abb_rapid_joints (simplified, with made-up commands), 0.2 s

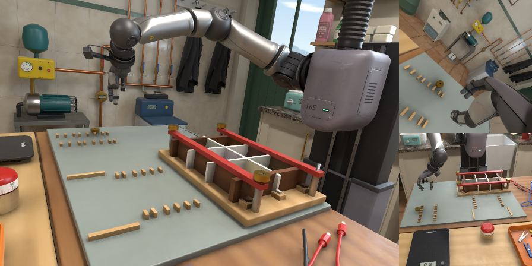R joints 120 29 33 60 101 89 -64, 577 -346 131, -2 1 -100, -18 -98 0, 36, tips 12 15 104, 20 63 105, 5 64 105, -8 34 55. Torso joints 756. Base. Camera 796 428 261, -54 -80 -25, -84 53 12
MoveAbsJ [120.2,29.0,33.2,60.4,101.2,89.0,-63.7], v10, fine, tool0;
g_MoveTo 35.7;
Set_thumb [12.4,15.3,104.0];
Set_index [19.8,63.2,105.0];
Set_middle [5.1,63.9,104.9];
Set_ring [-8.1,33.7,55.3];
Set_torso [756.1];
Set_base [0.0,0.0,0.0];

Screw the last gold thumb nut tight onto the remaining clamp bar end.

MoveAbsJ [117.8,33.1,33.1,55.7,95.2,76.6,-81.6], v300, fine, tool0;
g_MoveTo 35.1;
Set_thumb [12.2,15.4,104.0];
Set_index [19.8,63.1,105.0];
Set_middle [4.5,63.7,104.8];
Set_ring [-8.1,33.7,55.4];
